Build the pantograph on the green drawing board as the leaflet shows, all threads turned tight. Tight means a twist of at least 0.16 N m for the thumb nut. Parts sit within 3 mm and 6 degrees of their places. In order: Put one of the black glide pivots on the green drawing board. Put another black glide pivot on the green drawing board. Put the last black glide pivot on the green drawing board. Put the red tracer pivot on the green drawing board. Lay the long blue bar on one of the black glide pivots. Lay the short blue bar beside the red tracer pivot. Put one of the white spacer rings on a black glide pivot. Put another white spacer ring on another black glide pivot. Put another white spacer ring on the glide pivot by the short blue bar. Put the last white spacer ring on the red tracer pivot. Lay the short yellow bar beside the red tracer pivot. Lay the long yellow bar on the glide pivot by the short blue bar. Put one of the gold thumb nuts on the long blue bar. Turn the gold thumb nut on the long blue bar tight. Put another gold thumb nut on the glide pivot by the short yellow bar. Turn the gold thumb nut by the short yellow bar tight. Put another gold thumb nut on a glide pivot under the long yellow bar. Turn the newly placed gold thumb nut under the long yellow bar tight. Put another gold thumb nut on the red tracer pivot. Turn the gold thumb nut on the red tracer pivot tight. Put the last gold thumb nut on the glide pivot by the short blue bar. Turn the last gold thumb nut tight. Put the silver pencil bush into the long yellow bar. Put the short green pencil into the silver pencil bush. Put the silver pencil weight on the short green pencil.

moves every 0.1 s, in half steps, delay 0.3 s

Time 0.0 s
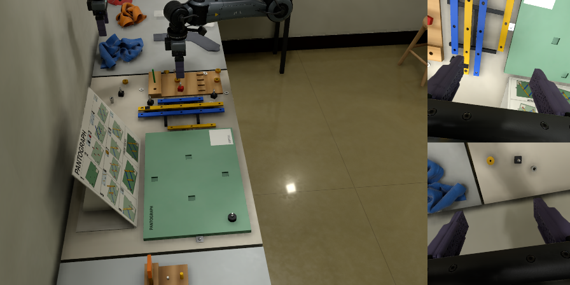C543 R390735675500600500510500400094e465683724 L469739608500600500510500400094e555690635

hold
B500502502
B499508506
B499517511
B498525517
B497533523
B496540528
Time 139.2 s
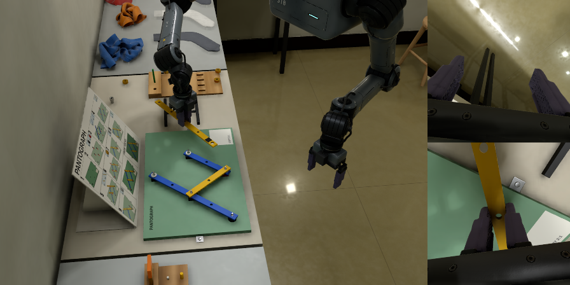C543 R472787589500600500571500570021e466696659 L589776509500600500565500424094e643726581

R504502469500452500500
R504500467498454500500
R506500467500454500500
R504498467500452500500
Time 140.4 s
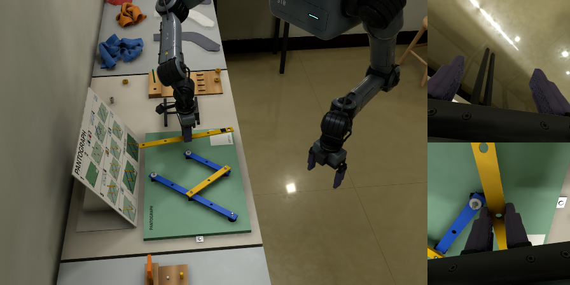C543 R476787568500600501469500595021e464693636 L589776509500600500565500424094e643726581

R503506475500464500500
R504508481500474500500
R501506490500484500500
R500502498
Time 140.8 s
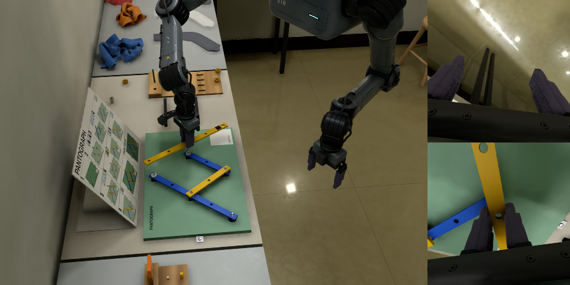C543 R477788561500600500438500578021e464692628 L589776509500600500565500424094e643726581

hold
hold
hold
hold
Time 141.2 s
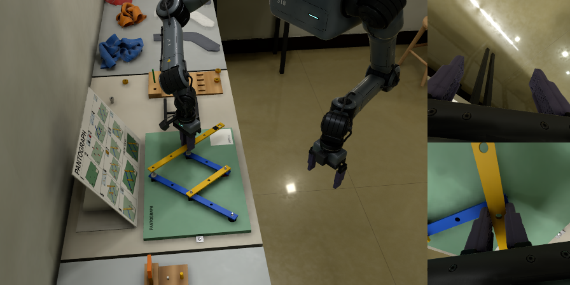C543 R477789559500600500430500572021e465691625 L589776509500600500565500424094e643726581

Re504510503
Re513526510
Re520538514
Re524540513
Re526540511
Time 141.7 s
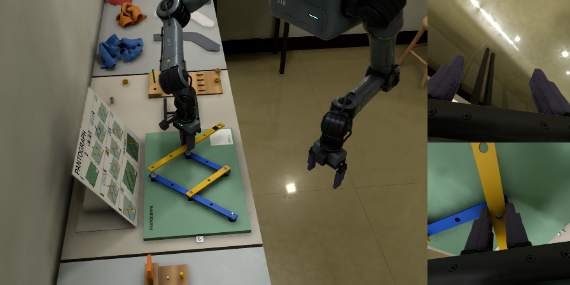C543 R477789559500600500430500572021e466692626 L589776509500600500566500424094e643727581

R500500498e525538509
Re527538507
Re531536506
Re527528505
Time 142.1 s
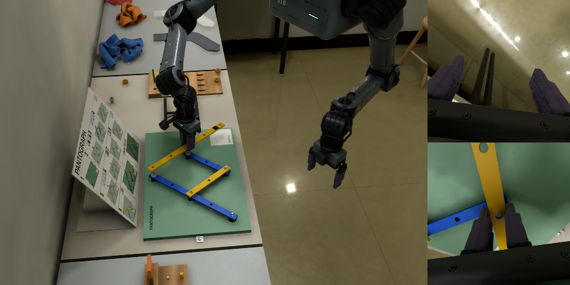C543 R477789559500600500431500572021e470701629 L589776509500600500566500424094e643726581

hold
hold
R498500500
hold
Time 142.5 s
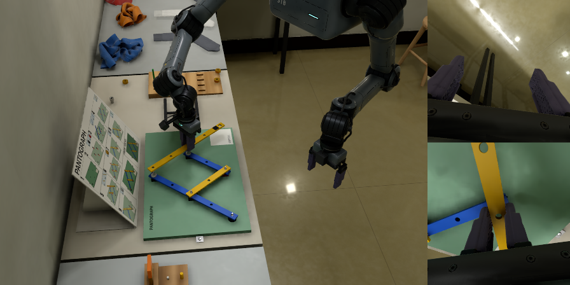C543 R477789559500600500431500572021e477708630 L589776509500600500565500424094e643726581

hold
R500512500
R500522500
R500520500e496496500
R500516500e492492499
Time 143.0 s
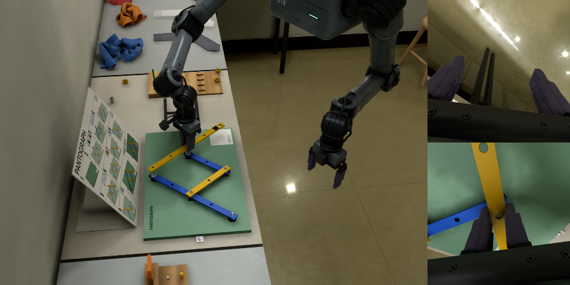C543 R477789559500600500431500572021e477709630 L589776509500600500565500424094e643726581

R498512498
R500514500
R502514500
R502512500
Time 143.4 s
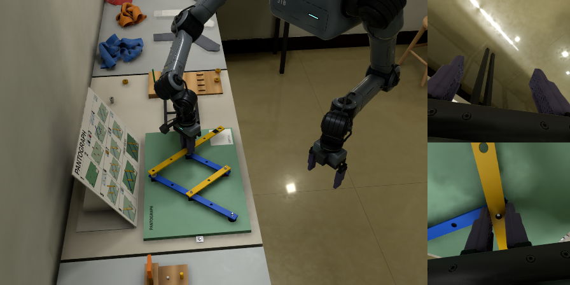C543 R477793559500600500431500572021e476708630 L589776509500600500566500424094e643726581

R500508500
hold
hold
R500502502500500500515
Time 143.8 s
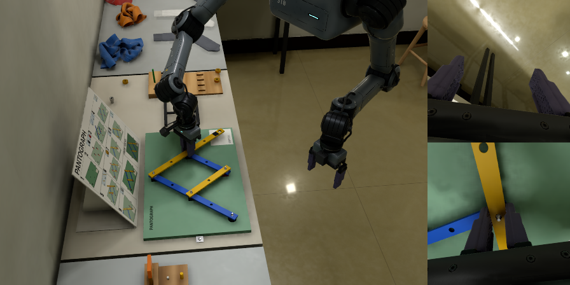C543 R477796559500600500431500572021e477709630 L589776509500600500565500424094e643727581

hold
hold
hold
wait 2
R500494498
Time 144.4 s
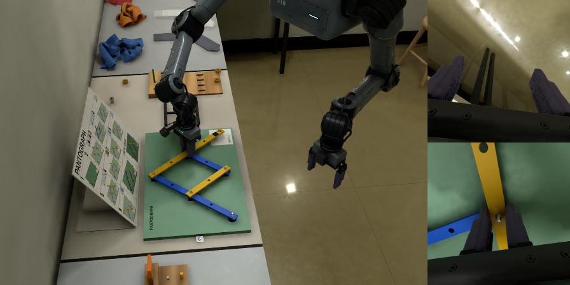C543 R477797559500600500430500572029e477709630 L589776509500600500565500424094e643727581

R500472498
R497450504e472470505
R478450531500512500500e451452528
R459462561500524500500e446446555
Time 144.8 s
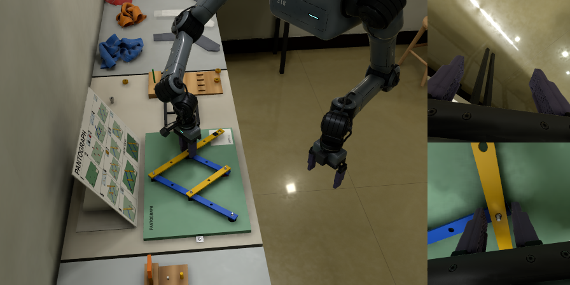C543 R477795559500600500430500572036e477709630 L589776509500600500565500424094e643727581

R450480585500532500500e450446573
R447494591500536498500e459448579
R445500593500538498500e476462582
R443500592500536500500
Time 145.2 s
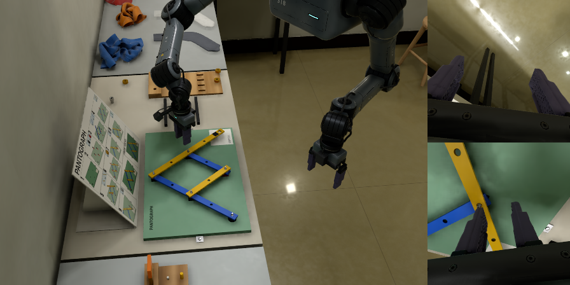C543 R471786568500600499440500580036e468700636 L589776509500600500565500424094e643727581

R443502594500536500500
R443502594502536500500
R443500592502536500500
R442500590500538500500
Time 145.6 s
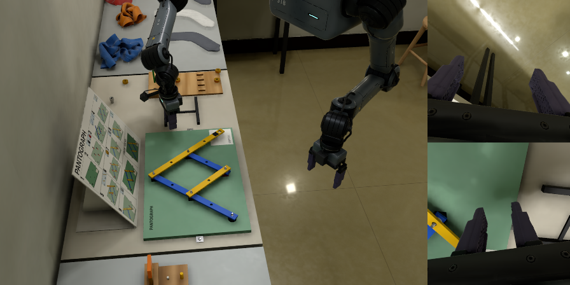C543 R458786589500600499465500594036e462691655 L589776509500600500565500424094e643726581

R443500594500538500500
R443500594500536500500
R443500592500536500500
R443500592500536500500
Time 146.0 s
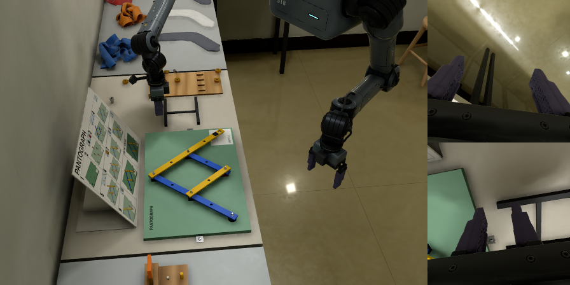C543 R445786609500600500494500600036e463686671 L589776509500600500565500424094e643726581

R445500591500536500500
R443500592500536500500
R443500592500536500500
R443500594500536500500
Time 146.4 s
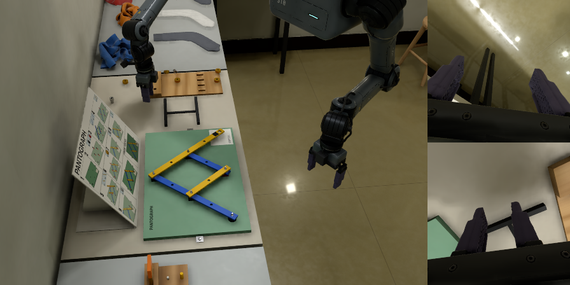C543 R433786630500600500522500598036e465680683 L589776509500600500565500424094e643726581

R443500594500536500500
R443500592500538502500
R445500591500538502500
R445502591500536500500
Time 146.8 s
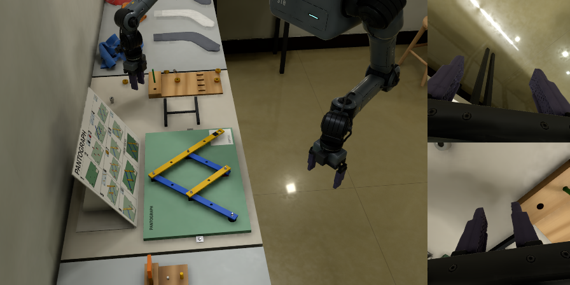C543 R420786651501600500548500588036e467676689 L589776509500600500565500424094e643726581

R448514585500532500500
R455530574500530500500
R471542546502520500500e480532432
R486544518502508502500e487532439
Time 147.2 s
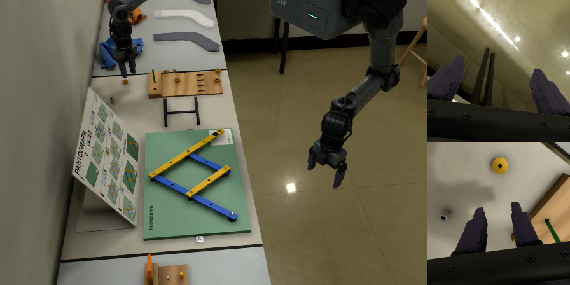C543 R407786672500600499571500570036e467676689 L589776509500600500566500424094e643726581

R492528503e495526462
R500512502e498510484
R498502502e498500498
hold
